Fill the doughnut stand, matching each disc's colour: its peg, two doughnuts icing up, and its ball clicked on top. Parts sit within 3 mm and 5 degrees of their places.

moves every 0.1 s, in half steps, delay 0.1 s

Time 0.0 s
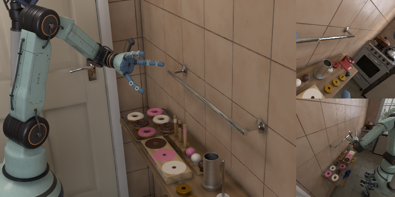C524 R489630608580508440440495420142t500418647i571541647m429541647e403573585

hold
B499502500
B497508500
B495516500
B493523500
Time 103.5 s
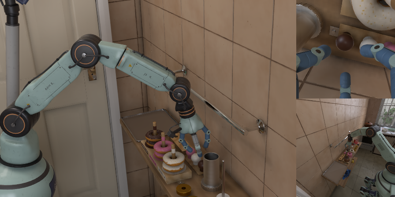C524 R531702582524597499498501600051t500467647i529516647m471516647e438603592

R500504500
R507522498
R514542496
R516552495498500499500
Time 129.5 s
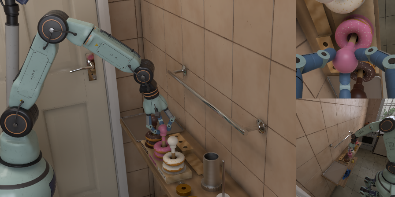C524 R499689604522597509411516543032t500476646i520512646m478511646e412581598

R500520500
R500524500
R502500501500500500500m535481476
R500500500499500502500
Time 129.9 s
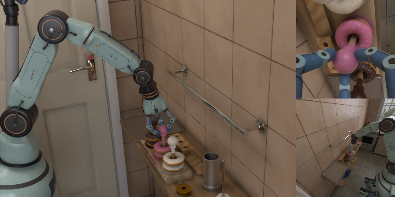C524 R499689604523597509411517543032t500476646i519512645m478511646e412581598

hold
hold
hold
hold
R500500500500500500500
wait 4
Rt500515493i481489490m519489490
Rt500499500i499500500m501500500
Rt500498500i502501500m498501500
Rt500496500i503502500m497502500
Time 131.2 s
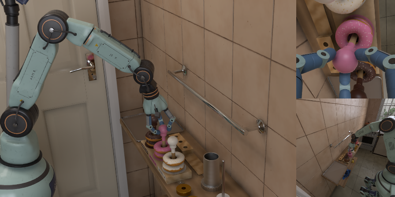C524 R500689604523597509411517543033t500475646i520512646m477511646e411581598

Rt500495500i506503500m496503500
Rt500494500i507503500m496504500
Rt500497500i505502500
Rm499502500
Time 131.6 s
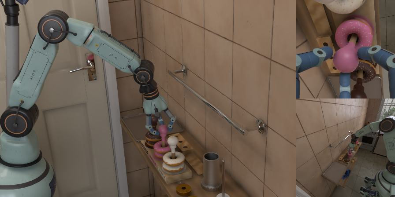C524 R500689604522597509411517543044t500469646i525515646m473514646e412581598

hold
hold
hold
R500484500499500502500t500494500i505503500m495503500
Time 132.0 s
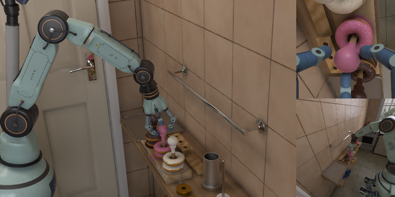C524 R500689604523597509411517543048t500468646i528516646m472516646e412581598

R496466499
R485460495499500497500
R470460490496500492500
R452462485493502489500
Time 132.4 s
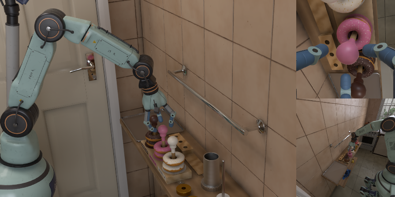C524 R498684603523597508411517543058t500463646i532519646m468519646e408579598

R441468481492502487500
R449476483494500487500
R464484488496500492500
R483494494
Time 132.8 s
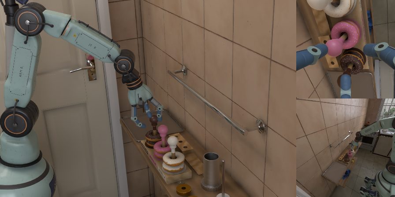C524 R488676599532595503414528543060t500462646i533519646m467519646e391573598

hold
hold
R506504496502516501500t500493500i506503500m494503500
R512510489505534504500t500481500i516509500m484509500
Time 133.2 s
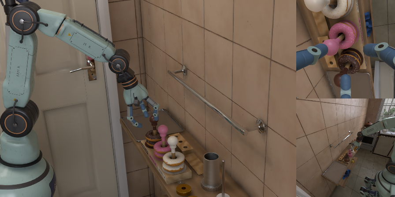C524 R485675599533594503414529543060t500462646i533519646m467519646e389572598

R516516482511550506500t500472500i526515500m474515500
R520520477515562507500t500477500i521512500
R521522475516568509500
R520524477516570509500t500495500
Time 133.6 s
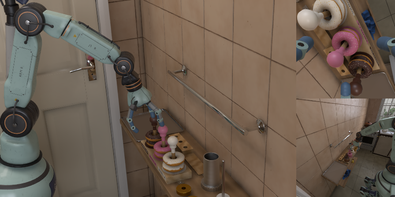C524 R488678595530596499434521572110t500437647i554531647m446531647e394574598

R521524480514570509500i502501500m499501500
R519524481515570507500
R516526482515568507500
R514534482515564507500
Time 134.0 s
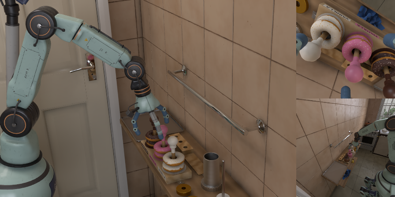C524 R493684590522598497478508597120t500432647i559534646m441534647e404577597

R513560485509540505500
R511584487
R507576492
R501554498
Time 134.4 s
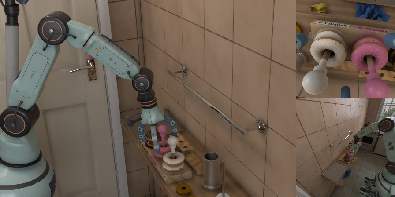C524 R495696587517599498509501600120t500432647i559534646m441534647e414582595

R497526501
R500508500
hold
hold
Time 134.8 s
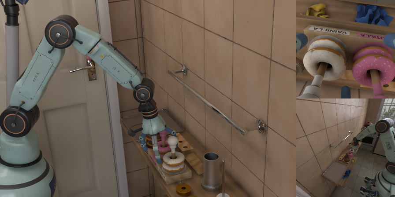C524 R495704586517598498509501600120t500432647i559534646m441534647e418585595

R497516501
R496534501
R496536499
R498528499
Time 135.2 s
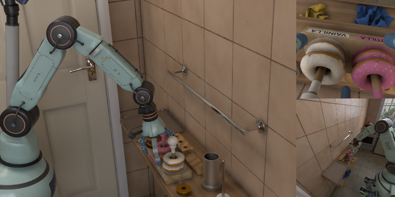C524 R495707586517598498509501600120t500432647i559534646m441534647e420586595

R499516497
R500504494
R499500491
R501500492
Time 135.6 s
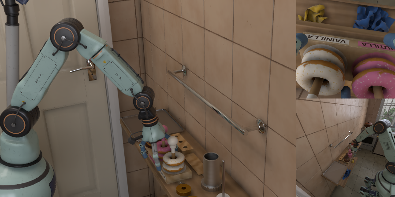C524 R495711586517598498509501600120t500432647i559534646m441534647e422588595

hold
R501500498
hold
hold
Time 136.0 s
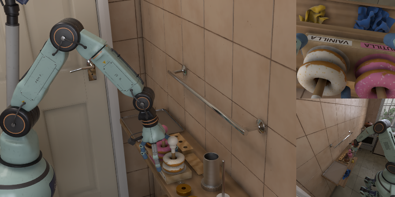C524 R495711585517598498509501600120t500432647i559534646m441534647e422588594

R504500501501498498500t500502500i499499500m501499500
R508500501501494496500t500506501i494496501m506496501
R511500497504490495500t500501500i499500500m500499500
R512502495505486491500t500504501i495497501m504497501
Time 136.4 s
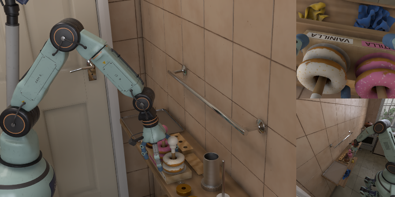C524 R496711585519598499506500600114t500435647i556532647m444533647e422588594

R510506495506480487500t500498500i501501500m499501500
R507508492506478487500
R507508490504478487500m498501499
R507508490504478487500
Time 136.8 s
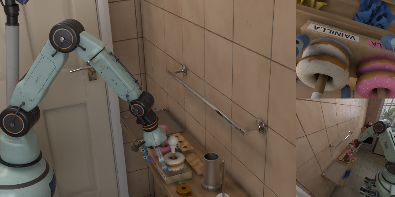C524 R498713583527596506491496600115t500434647i556532647m444533647e423588592

R509508492504480487500
R509506492504482489500
R506504496504486493500
R503502497504492495500
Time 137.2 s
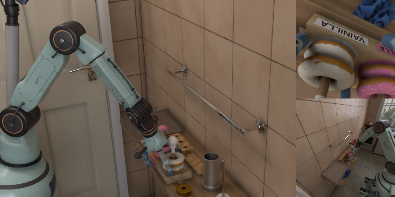C524 R500714581534593513477495597116t500434647i557533647m443533646e424589589

R503500499501496496500
R500500500
hold
hold
Rt500506499i497498499m505497500
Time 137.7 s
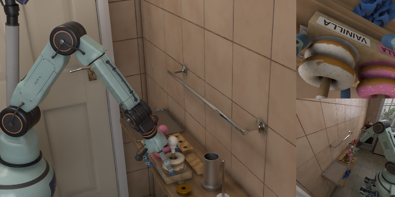C524 R500714581535592515474494596116t500434647i557533647m443533646e424589588

hold
Rt500505500i496498500
Rt500502500i496498500m504498500
hold
Rt500502500
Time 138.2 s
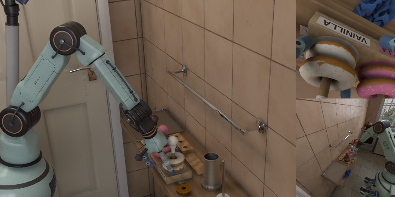C524 R500714581535592515474494596105t500440647i552530647m448530646e424589588

Rt500499500
Rt500504501i493496501m508495501
Rt500509500i486492500m515491500
Rt500512500i483490499m517490499
Rt500500499i505503500m495502500
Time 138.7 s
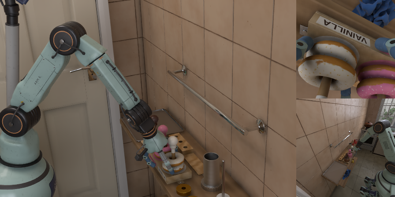C524 R501714581535592515474494596093t500442647i545526647m454527647e424589588

Rt500496500m489505500
Rt500495500i514508500m487505500
Ri506503499m494503499
Rt500499500m499500500
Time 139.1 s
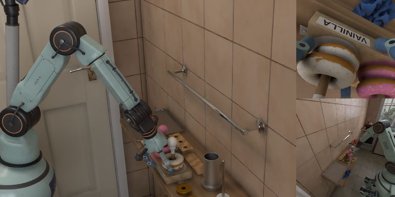C524 R500714581535592515474494596099t500442647i549528647m450529647e424589588

Rm502499500
Rt500493500i506504500m495503500
hold
Rt500494500
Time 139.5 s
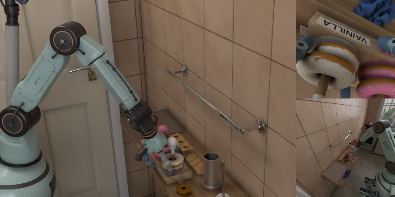C524 R501714581535592515474494596104t500440647i552530646m448530647e424589588

hold
hold
Ri501500500
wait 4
R500500500497500501500
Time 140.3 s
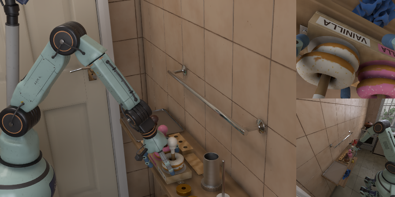C524 R500714581535592515474494596115t500434647i557533647m443533647e424589588

R498500499495502503500
R496500501490502505500
R496496501486504506500
R497492501483504507500
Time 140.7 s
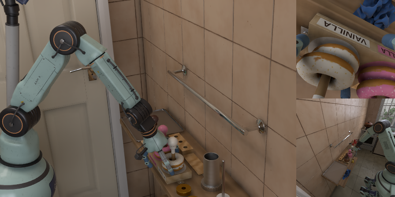C524 R500714581533594511475498597115t500434647i557533647m443533647e424589589

R497490501483504507500
R498492499485504508500
R500492500486504506500
R500494500488504505500
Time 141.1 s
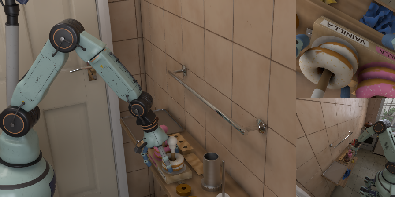C524 R499712581529596499477508597115t500434647i557533647m443533647e423588592

R500496500492502504500
R501498503
R502500507
R501500509
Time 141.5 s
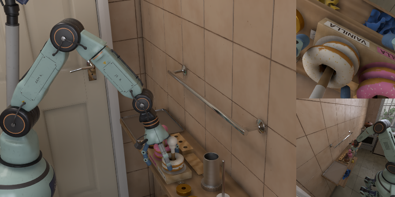C524 R500711581526596493479513597115t500434647i557533647m443533647e422588594

R501500509
R504500508
R504500508
R502500507
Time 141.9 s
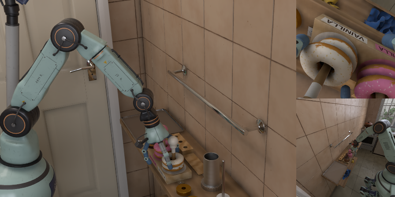C524 R500711583526596493479513597116t500434647i557533647m443533647e423588595

R501500504
R501500504
hold
R501500503
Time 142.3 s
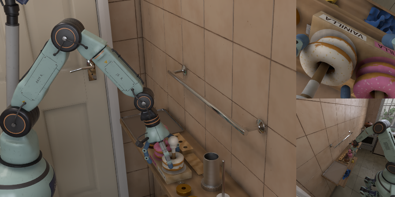C524 R500711584526596493479513597116t500434647i557533647m443533647e423588595

hold
hold
hold
R502500501
R504500501
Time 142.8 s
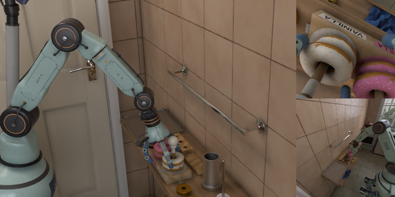C524 R501711585526596493479513597116t500434647i557533647m443533647e423588595

R503502503
R503502503
R503500503
R503500503
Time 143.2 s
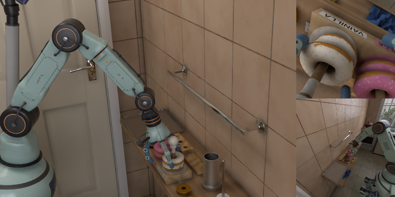C524 R501712585526596493479513597116t500434647i557533647m443533647e423589595

hold
hold
hold
R495500496
R489500494t500501500
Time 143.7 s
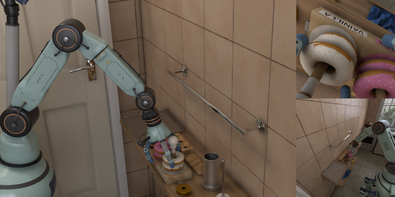C524 R502712585526596493479513597116t500434647i557533647m443533647e424589596

R486498491
R487498489
R489500490
R490502493
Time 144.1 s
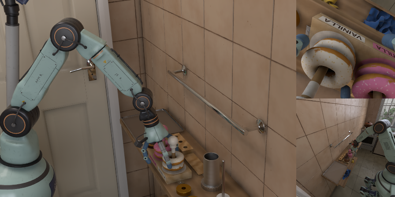C524 R499711584526596493478513597116t500434647i557533647m443533647e422588595

R495500496
R499500497
R501500496
R504500495
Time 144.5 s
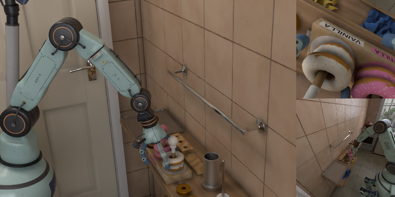C524 R498711583526596493479513597116t500434647i557533647m443533647e421587595

R504500495
R504500495
R503500497
R503500497
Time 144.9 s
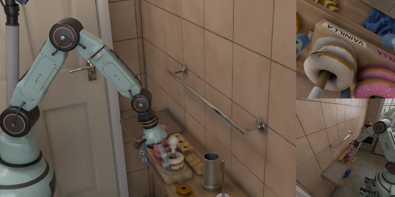C524 R498711581526596493479513597116t500434647i557533647m443533647e422587594

hold
hold
hold
R501500504
R501498511
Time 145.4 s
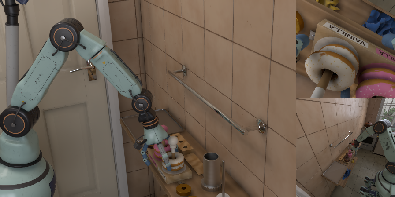C524 R499711581526596493479513597116t500434647i557533647m443533647e422588594

R502498513
R502500513
R503500511
R504500508
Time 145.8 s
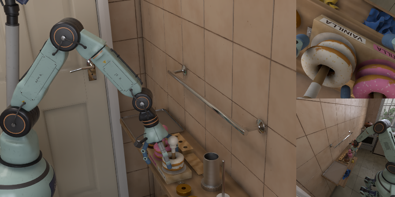C524 R499711584526596493478513597116t500434647i557533647m443533647e422588595

R505500504
R505500504
R505500504
R505500504
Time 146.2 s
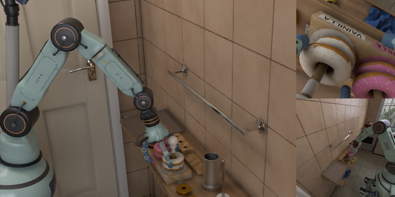C524 R500711585526596493479513597116t500434647i557533647m443533647e423588595

Rt500499500
hold
hold
R497492495t500489500i510506500m490506500
